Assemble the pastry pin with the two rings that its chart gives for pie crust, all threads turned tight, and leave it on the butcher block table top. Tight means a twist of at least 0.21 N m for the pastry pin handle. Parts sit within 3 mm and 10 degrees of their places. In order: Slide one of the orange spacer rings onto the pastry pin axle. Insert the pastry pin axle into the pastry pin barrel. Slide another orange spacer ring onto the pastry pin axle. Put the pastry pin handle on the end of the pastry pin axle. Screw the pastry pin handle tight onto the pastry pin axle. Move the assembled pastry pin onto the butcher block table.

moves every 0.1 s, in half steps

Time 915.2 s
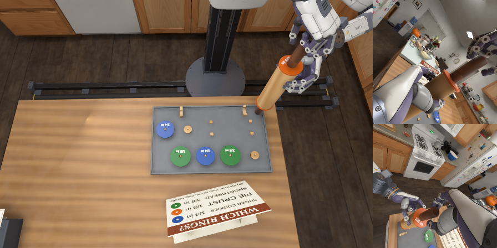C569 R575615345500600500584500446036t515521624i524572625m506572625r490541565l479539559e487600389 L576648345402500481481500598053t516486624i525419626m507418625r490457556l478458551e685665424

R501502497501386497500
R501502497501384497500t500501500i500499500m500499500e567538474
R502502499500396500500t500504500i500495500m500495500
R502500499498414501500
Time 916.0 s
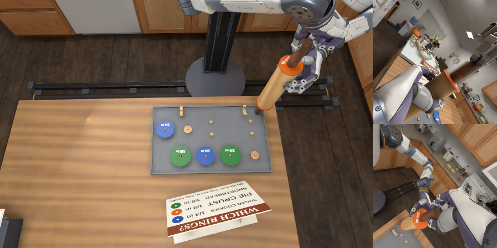C569 R575615345501600500593499536024t515527624i524565626m506567626r490541566l479539560e507608384 L576648345402500481481501598053t516486624i525419626m507418625r490457556l478458551e685665424

Rt500504500i500500499
Rt500503499i500498499m500497499
Rt500508498i499495498m500494498r500500498l500500498
Rt501512496i499491498m500491497r500500497
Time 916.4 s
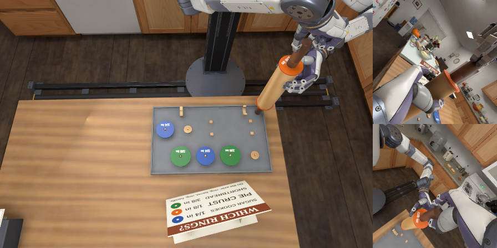C569 R575615345501600500593499536022t515529624i524565625m506566625r490541565l479539559e507608384 L577648345402500481481501598053t516486624i525419626m507418625r490457556l478458551e685665424

Rt501510497i499492498m500493498l501500497
R499500498500510500500r500500497l501500497
R499500498500544500500r500500497
R499500498500580500500i499494499l500500498e413496500
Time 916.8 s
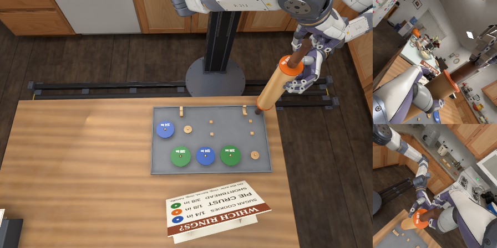C569 R575615345500600500599500517021t515529624i524564625m507566625r490540561l479539556e503608384 L577648345402500481481500598053t516486624i525418626m507418625r490457556l478458551e685665424

R497500499500604500500t501512497i499493498r500500497l500500498
R497500499502616499500t502513497m499493498l500500498e418462526
R500500500502620499500t502515496i498492497m499492497r500501497l500501498
R502500499500620500500i498492498l500501498
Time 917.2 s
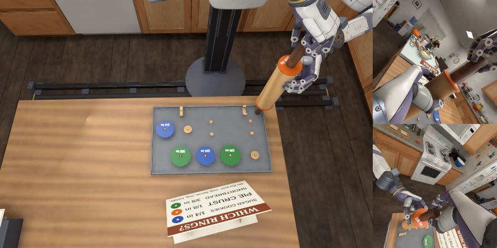C569 R575615345500600501582501442020t515529624i524564625m506565625r491541558l479540553e487602388 L576648345402500482482501598053t516486624i525418626m507418625r490457556l478458551e685665424

R504500498500620500500
R502500499500622500500r499501498l500501498e535424542
R501500497500622500500
R499500498500620500500t502512497i499493498m500494498r499501499
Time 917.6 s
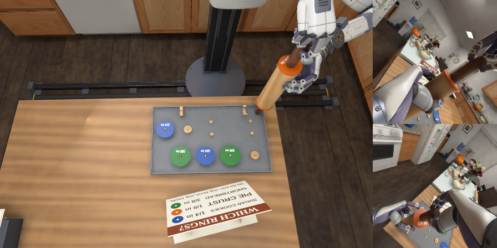C569 R575615345501600501511501401020t515529624i524563625m506565625r490542556l478541551e493588395 L576648345402500481481501598053t516486624i525418626m507418625r490457556l478458551e685665424

R501500497500618500500t502510497i499494498m500495498r500502499l500501500e603458532
R501500497501618502500
R502500499501612502500 L504504498
R502500499501598502500t501508498i499496499m500497499
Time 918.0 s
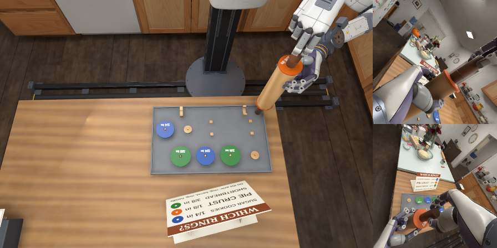C569 R575615345502600500437501422021t515528624i524563625m506564625r490543556l478542551e515583400 L576648345402500482482501598053t516486624i525419626m507418625r490457556l478458551e685665424

R500500500501568502500t500502500i500499500m500499500r500499500
R498500501501536502500t500499500i500502500m500502500e545506509
R497500499500514500500t500497500i500504500m500504500
R497498499500498500500t500495500i500507500m500506500l500499500
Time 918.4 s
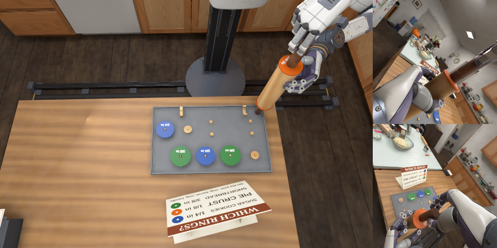C569 R575615345501600500420501440026t515525624i524566625m506567625r490542556l478542551e526585402 L576648345402500481481501598053t516486624i525419626m507418625r490457556l478458551e685665424

R499500498500470500500t500494500i500508500m500506500r500498503l501498503
R501500497500442500500t500495500i500505500r500498506l501497504
R499500498500414500500t500498500r500499505l501498505 Li497521496
R497500499500396500500r500500503e390494486
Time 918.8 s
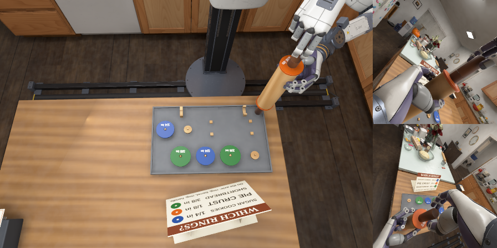C569 R575615344500600500453501412037t515520624i524572625m506572625r490541561l479539556e515583400 L577648345402500481481500598053t516486624i524419626m507418625r490457556l478458551e685665424

R498500501499388498500t500501500r500501504l500500502
R500500500499386498500l500500502
R501500497499386498500r500500502e407546470
R501502497499386498500r500500502l500500502
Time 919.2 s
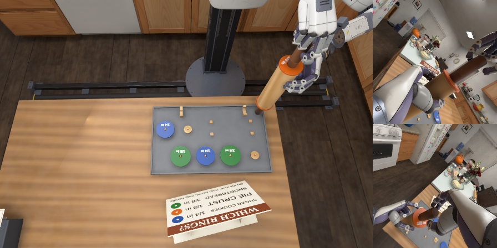C569 R575615345500600500531500405036t515521624i524572625m506572625r490541564l479539558e494588396 L577648345402500481481501598053t516486624i524419625m507418625r490457556l478458551e685665424

R499502498499386498500
R499502498499386498500r500499501l500500502
R501500497502386499500r500499501e500566463
R501502497502386499500
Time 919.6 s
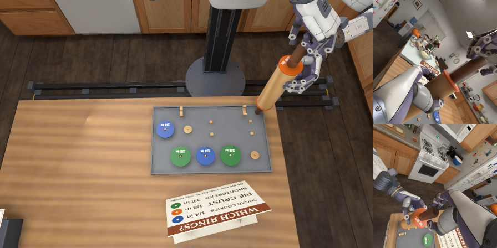C569 R575615345500600500589500455036t515521624i524572625m506572625r490540566l478539560e487601388 L576648345402500481481501598053t516486624i524419625m507418625r490457556l478458551e685665424

R502502499500386500500
R501502497499390498500t500504500i499495500m500496500
R502502499499404498500
R502502499500426500500t500504500m500496500
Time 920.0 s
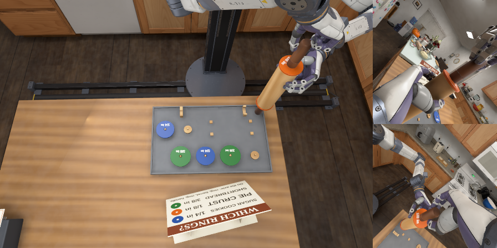C569 R575615345501600500597499524029t515524624i523568625m506569625r490540566l478539560e500609384 L577648345402500481481501598053t516486624i524419625m507419625r490457556l478458551e685665424

R502502499500458500500t500504500i500495500m500496500
Ri500495500m500496500
R497502499t500503500i500495500m500496500
Rt500501500i500501500m501500500
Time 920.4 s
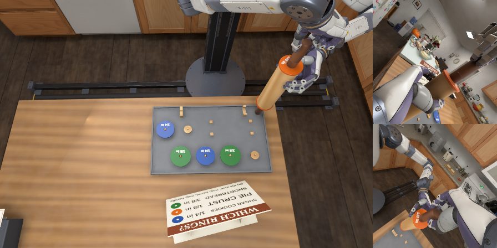C569 R575615345501600500593499536023t515527624i524565626m506565625r490540566l478539560e507608384 L576648345402500481481501598053t516486624i524419625m507418625r490457556l478458551e685665424

Rt500506499i500497499m500498499r500500499l501500499
Rt501512497i499494498m500495498r500500497l501500497
Rt501516495i499490497m499492497
Rr500500497
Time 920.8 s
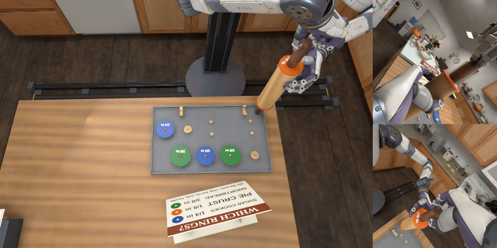C569 R575615345501600500594499535021t515529624i524564625m506565625r490540563l479539557e507608384 L577648345402500481481501598053t516486624i524419625m507418625r490457556l478458551e685665424

Rm500491497r500500497l501500497
R499500498500508500500t501515496e487494501
R499500498501542502500r500500497e446496501
R499500498501580502500m500492497r500500497l500500498
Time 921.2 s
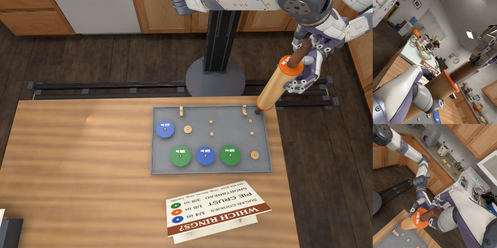C569 R575615345500600500598500518020t515529624i524564625m506565625r491540560l480539555e503608384 L577648345402500481481501598053t516486624i524419625m507418625r490457556l478458551e685665424

R497500499500606500500
R497500499499616498500e415464525
R500500500499620498500t502515496r499501498l500501498
R503500501500620500500
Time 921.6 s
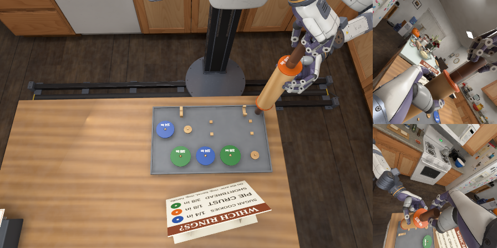C569 R575615345500600500581500442020t515529624i524564625m506565625r490540558l479540553e487602388 L576648345402500482482501598053t516486624i524419625m507418625r490457556l478458551e685665424

R504502498500620500500e507426543
R501502497500620500500
R501500497500620500500r500502499l500501499
R501500497502620499500e587444537
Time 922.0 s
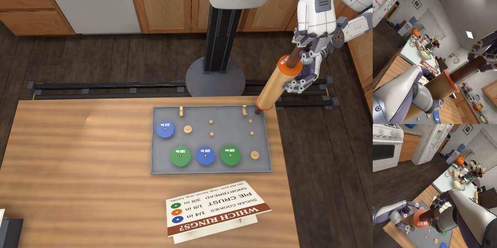C569 R575615345501600501512500401020t516529624i524564625m506565625r490541557l479541551e493588396 L576648345402500482482501598053t516486624i524419625m507418625r490457556l478458551e685665424

R501502497500622500500
R501500497500620500500e614486519
R501500497501612502500
R501502497501598502500t501511497i499494499m500495498
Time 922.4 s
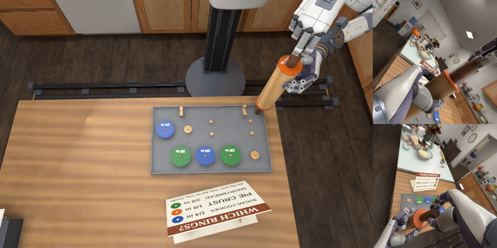C569 R575615344501600500437501423020t516529624i524563625m506565625r490542556l478541551e515584400 L576648345402500481481501598053t516486624i524419625m507418625r490457556l478458551e685665424

R500502500501566502500t500503500i500499500m500499500
R498500501500536500500t500499500i500502500m500501500
R498500501500514500500t500497500i500504500m500504500
R497500499500498500500t500496500i500506500m500506500
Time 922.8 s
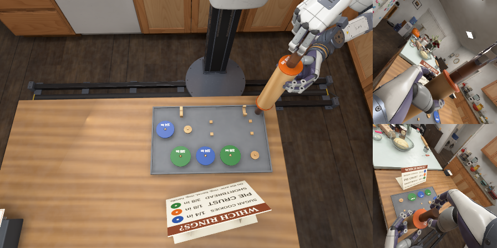C569 R575615345501600500420501440026t516526624i525566625m507567625r490542556l478541551e525586401 L576648345402500481481501598053t516486624i524419625m507419625r490457556l478458551e685665424

R499502498501472502500t500495499i500507500m500506500r500498503l501498502
R501500497500442500500t499495499i499505500r500498506l500498505
R499500498500414500500t500497500r500499505
R497500499499396498500t500499500r500500503e389496484
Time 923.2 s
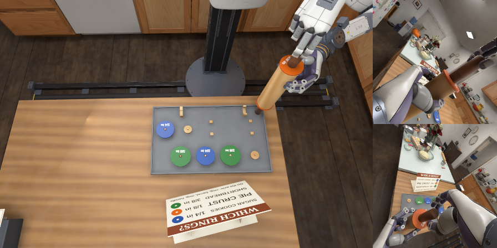C569 R575615345500600500454501411036t515520624i524572625m507572625r490540561l478539556e514584399 L577648345402500481481501598052t516486624i524419625m507419625r490457556l478458551e685665424

R497500499499388498500r500500502l501500502
R500500500499386498500t500501500r500500502l501500502
R502500499500386500500r500500502e408544472
R501500497500384500500r500500502l500500502
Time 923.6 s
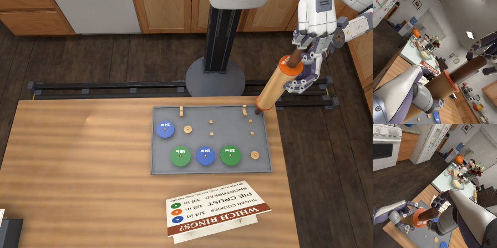C569 R575615345500600500530501405036t515521624i524572625m507572625r490540564l479539558e494589395 L577648345402500481481501598052t516486624i524419625m507419625r490457556l478458551e685665424

R501500497499384498500r500500502l500500502
R499502498501386497500r500500502
R499502498499386498500e497564467
R501502497499386498500
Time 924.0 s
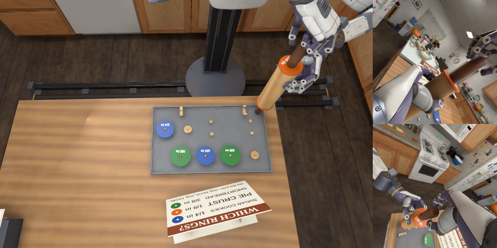C569 R575615345500600500589500455036t515521624i524572625m507572625r490540566l479539559e487602388 L576648345402500481481501598052t516486624i524419625m507419625r490457556l478458551e685665424

R503500497499386498500
R501502497500390500500t500504500i500495500m500496500
R502502499500404500500
R502502499500426500500t500504500m500496500
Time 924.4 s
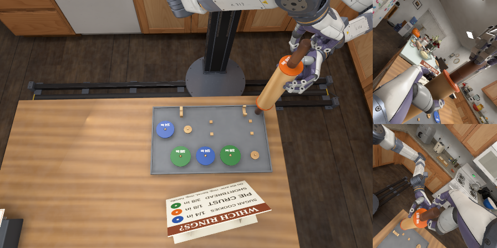C569 R575615344501600500597499524029t515525624i524568625m507569625r490540566l479539559e501609383 L577648345402500481481501598052t516486624i524419625m507419625r490457556l478458551e685665424

R500502500500460500500t500503500i500495500m500496500
Rt500503500i500495500m500496500
Rt500503500i500495500m500496500
Rt500503500i500501500m500501500
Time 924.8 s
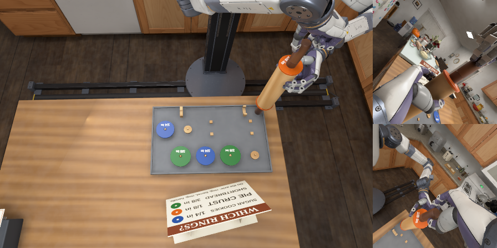C569 R575615345501600500594499535023t516527624i524565626m506566625r490540566l479539559e507609384 L576648345402500481481501598053t516486624i524419625m507419625r490457556l478458551e685665424

Rt499500500i500498500m499500500
Rt500506499i499495499m500497499r500500499l500500499
Rt501512497i499491498m500493498r500500497l501500497
Rt501516495i498490497m500491497
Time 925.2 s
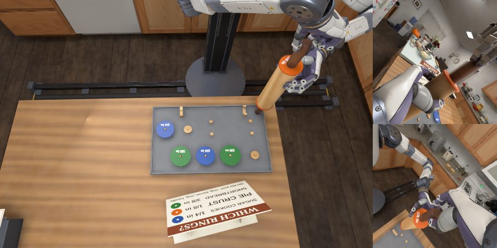C569 R575615345501600500594499535021t515529624i524564626m506565625r490540564l479539558e507609384 L576648345402500481481501598053t516486624i524419625m507419625r490457556l478458551e685665424

R499502498500498500500r500500497
Rt501516495i498490497m499491497r500500497l501500497
R502500499500500500500i499490497 Lt500460487i499520497m499521494
R501500497500526500500r500500497e466498497
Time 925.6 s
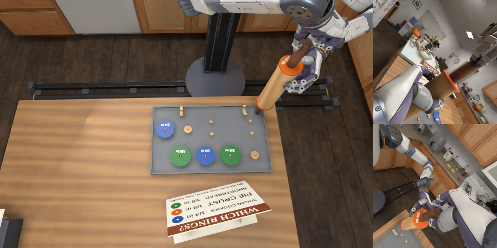C569 R575615345501600500594499535020t515529624i524563626m506565625r490540561l480539555e508609384 L577648345402500481481501598052t516486624i524419626m507419625r490457556l478458551e685665424

R499500498501564502500r500500497l500500498
R496500500500596500500
R496500500500612500500e408476518
R500500500499618498500r499501498l500501499
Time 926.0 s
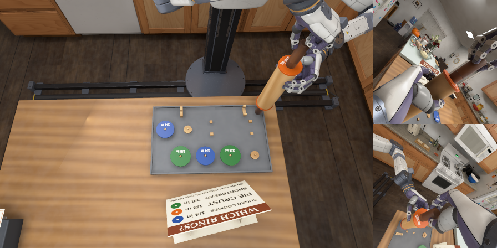C569 R574615345500600500595500470020t515529624i524563626m506565625r491540558l479539553e492607385 L576648345402500481481500598052t516486624i525418626m507418625r490457556l478458551e685665424

R502500499502620499500
R504500498500620500500e489430540
R502500499500622500500t502516495r500501499l500501499
R500500500500620500500
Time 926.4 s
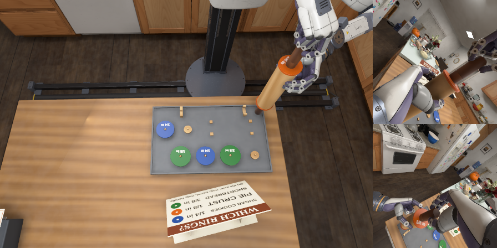C569 R575615345501600501542500409019t515529624i524563626m506564625r490541557l478540552e488594392 L576648345402500482482500598053t515486624i525419626m507418625r490457556l478458551e685665424

R501500497500620500500e575438538
R501502497500620500500m500492497r500501499l500501499
R501500497501620502500
R501500497501616502500e619484523
